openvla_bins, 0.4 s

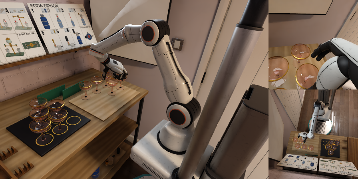R -154 -87 1218, -22 65 73, 93 -7 35, 113, tips 21 -1 177, 34 133 178, 9 133 178, -14 57 94, -30 55 85. Base. Camera 699, 11 -86 -50

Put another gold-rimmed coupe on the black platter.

127 137 133 128 128 128 193 128 132 128 128 125 128 128 124 128 128 128 128 128 128 128 128 128 128
